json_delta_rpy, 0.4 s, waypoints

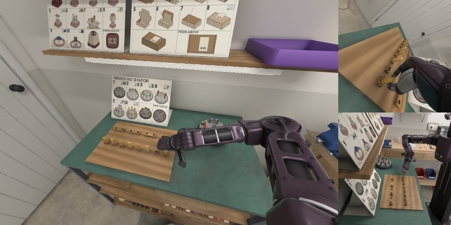R 451 -35 919, 32 -12 -94, 34 94 0, 5, tips 13 26 104, 13 52 105, 5 36 61, -8 33 54, -18 33 48. Base. Head -7 39. Camera 136 -13 1419, 77 -10 -63, -13 -99 0

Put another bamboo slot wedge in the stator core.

{"arm": {"position": {"x": -0.5, "y": 0.4, "z": 38.6}, "grip": 0.00, "thumb": {"thumb_x": 0.1, "thumb_y": 5.1, "thumb_z": -1.4}, "index": {"index_x": 0.3, "index_y": -5.6, "index_z": -1.5}, "middle": {"middle_x": 0.0, "middle_y": 0.1, "middle_z": -4.0}, "ring": {"ring_x": 0.0, "ring_y": 0.9, "ring_z": -3.5}, "little": {"little_x": -0.1, "little_y": 1.0, "little_z": -3.1}}, "base": {"forward": 0.0, "left": -0.1, "turn_left": 0.0}, "head": {"pan": 0.2, "tilt": 0.1}}
